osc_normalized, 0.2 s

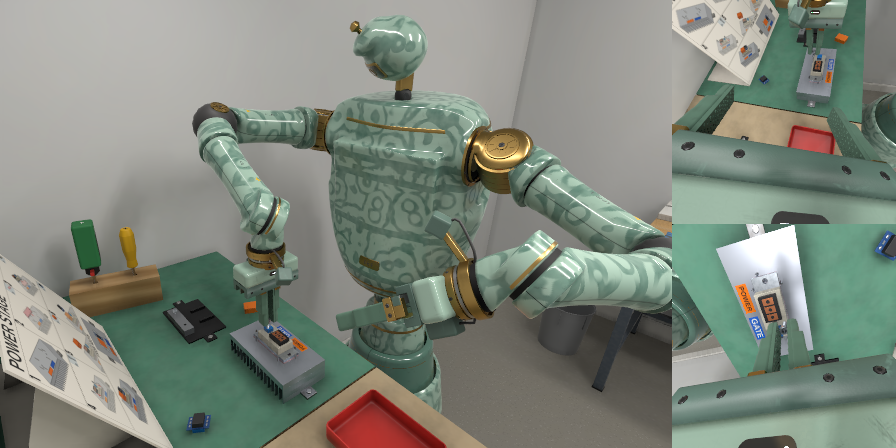R 456 -17 123, 0 -1 -100, 99 -12 0, 10. L 483 235 265, 20 -82 -54, -94 -1 -33, 110. Base. Camera 853 474 572, -71 -59 -38, -65 76 4

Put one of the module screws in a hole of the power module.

[-0.055, 0.204, -0.106, 0.000, 0.000, 0.000, 0.87, 0.000, 0.000, 0.000, 0.000, 0.000, 0.000, -1.00, 0.000, 0.000, 0.000]
